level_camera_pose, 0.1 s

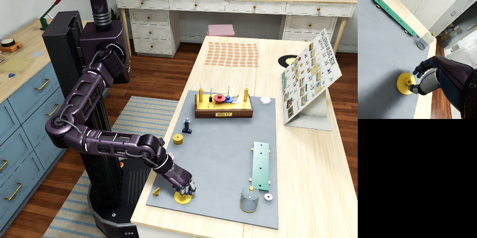R -24 772 575, 0 100 0, 95 0 -32, 25, tips 13 20 105, 20 58 106, 5 58 105, -8 34 55, -18 33 49. Base. Camera 1704, -3 64 77, 100 5 0
R494693394500600500595500468025t500500500i500500500m500500500r500500500l500500500 B500500500

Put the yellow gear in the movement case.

R494694394i500501500m500501500
